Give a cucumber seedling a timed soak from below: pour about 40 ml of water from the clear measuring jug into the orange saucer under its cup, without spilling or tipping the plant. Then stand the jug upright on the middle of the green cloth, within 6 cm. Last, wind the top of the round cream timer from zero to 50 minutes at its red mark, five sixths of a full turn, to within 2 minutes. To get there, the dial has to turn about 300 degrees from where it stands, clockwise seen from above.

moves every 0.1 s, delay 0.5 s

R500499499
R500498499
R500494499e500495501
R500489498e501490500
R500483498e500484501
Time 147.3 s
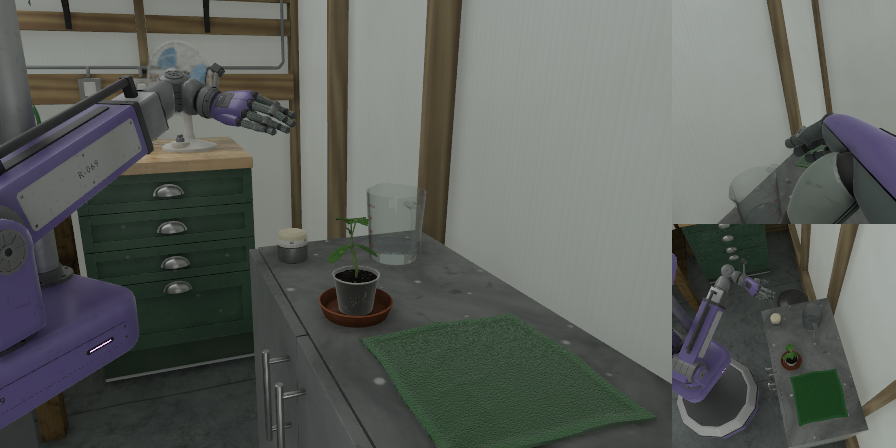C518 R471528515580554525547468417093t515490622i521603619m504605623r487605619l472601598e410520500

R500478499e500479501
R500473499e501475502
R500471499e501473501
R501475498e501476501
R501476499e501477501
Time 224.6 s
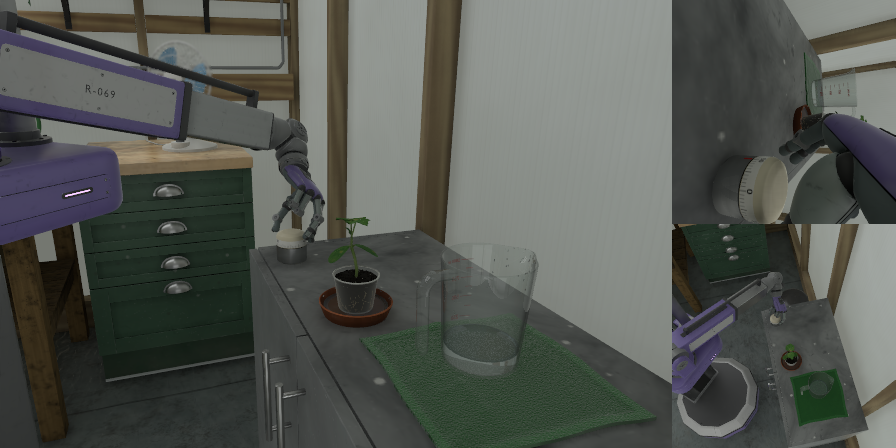C518 R478578499462580453578500437080t514499622i523594622m506595623r492530572l482531565e460529517

R500490505l500500501
hold
hold
hold
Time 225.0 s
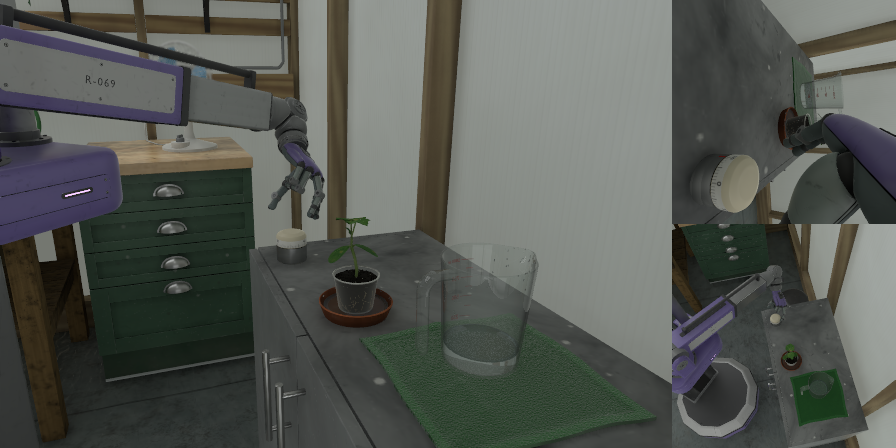C518 R478566503463580454578500437093t515490622i523603619m506605623r492531577l482532569e459519520

hold
hold
hold
hold
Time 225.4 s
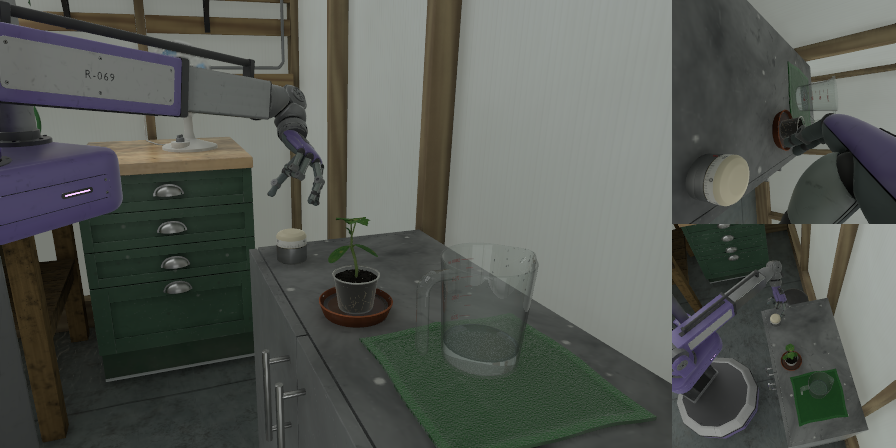C518 R478563505463581454578500438093t515490622i523603619m506605623r492532578l482532570e459516522

hold
hold
hold
hold
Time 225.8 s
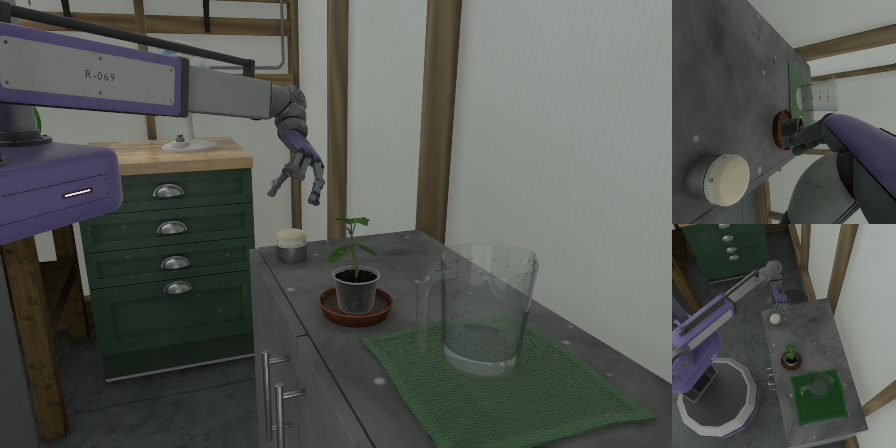C518 R478563505463581454578500438093t515490622i523603619m506605623r492532578l482532570e459516522

hold
hold
hold
hold
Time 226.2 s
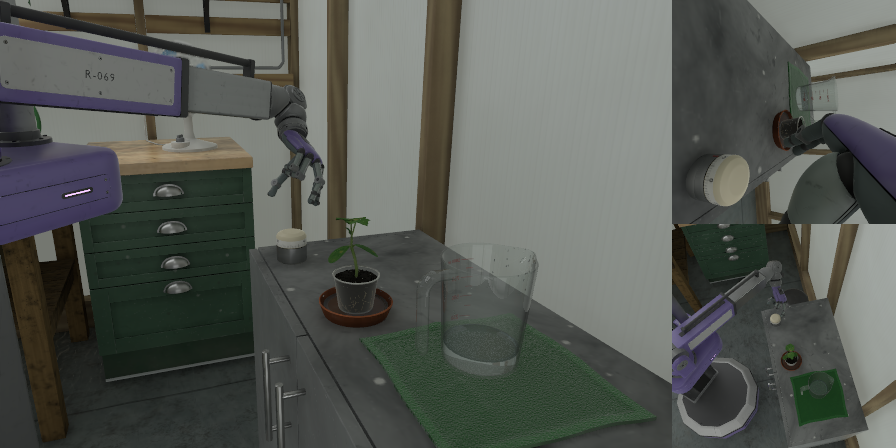C518 R478563505463581454578500438093t515490622i523603619m506605623r492532578l482532570e459516522

hold
hold
hold
hold
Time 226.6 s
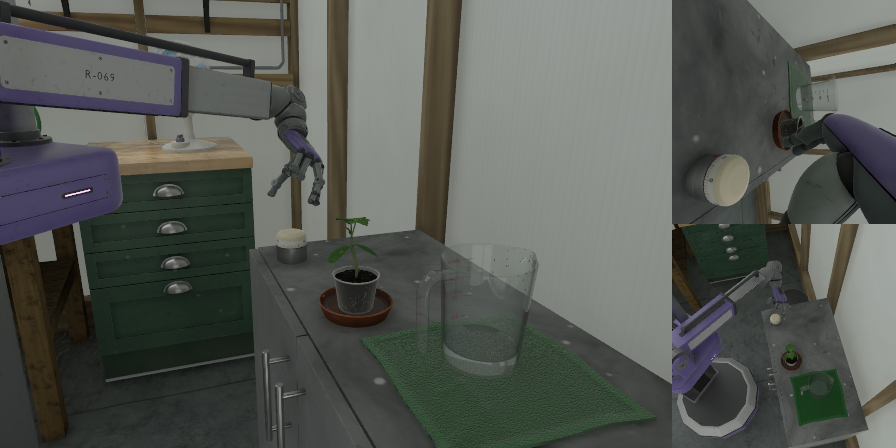C518 R478563505463581454578500438093t515490622i523603619m506605623r492532578l482532570e459516522

hold
hold
hold
hold
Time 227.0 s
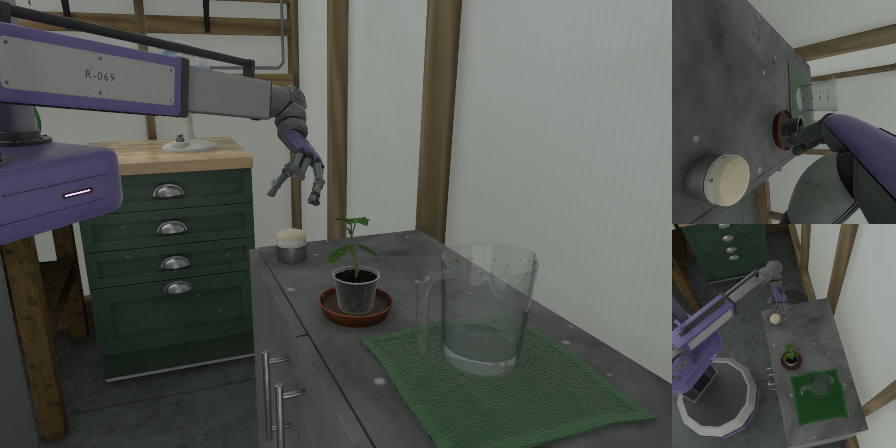C518 R478563505463581454578500438093t515490622i523603619m506605623r492532578l482532570e459516522

done
